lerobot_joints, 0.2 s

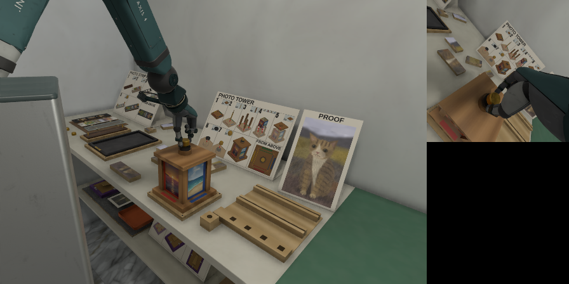R joints 61 23 125 -5 -1, 311 -428 209, -2 1 -100, 50 -87 -2, 18, tips 15 23 125, 15 69 125, 7 44 70. Torso joints 775. Base. Camera -406 -129 535, 80 -45 -39, -47 -88 5
{"j1.pos": 61.3, "j2.pos": 23.2, "j3.pos": 125.2, "j4.pos": -4.6, "j5.pos": -1.2, "grip.pos": 19, "thumb_x.pos": 14.9, "thumb_y.pos": 23.4, "thumb_z.pos": 124.9, "index_x.pos": 15.3, "index_y.pos": 68.7, "index_z.pos": 125.3, "middle_x.pos": 6.8, "middle_y.pos": 44.5, "middle_z.pos": 70.1, "t1.pos": 775.3, "forward.pos": 0.0, "left.pos": 0.0, "turn_left.pos": 0.0}

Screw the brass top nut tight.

{"j1.pos": 61.3, "j2.pos": 23.3, "j3.pos": 125.1, "j4.pos": -4.5, "j5.pos": -1.2, "grip.pos": 18, "thumb_x.pos": 2.8, "thumb_y.pos": 25.5, "thumb_z.pos": 124.9, "index_x.pos": 27.1, "index_y.pos": 67.2, "index_z.pos": 125.3, "middle_x.pos": 6.8, "middle_y.pos": 44.4, "middle_z.pos": 69.4, "t1.pos": 775.3, "forward.pos": 0.0, "left.pos": 0.0, "turn_left.pos": 0.0}
